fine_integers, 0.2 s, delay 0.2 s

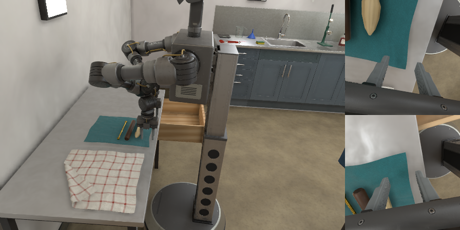R 269 -142 848, 0 0 -100, -100 -6 0, 49. L 250 92 848, 0 0 -100, -100 -6 0, 49. Base. Camera 6 1239 1631, 9 -87 -48, -99 -13 5
26943,-14235,84839,22830,-21561,-74,4912,24991,9152,84808,22812,-21565,52,4935,0,0,0

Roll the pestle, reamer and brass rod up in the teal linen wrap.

27062,-14227,83699,22840,-21537,-73,4412,25008,9178,83689,22813,-21564,52,4435,-1,0,3
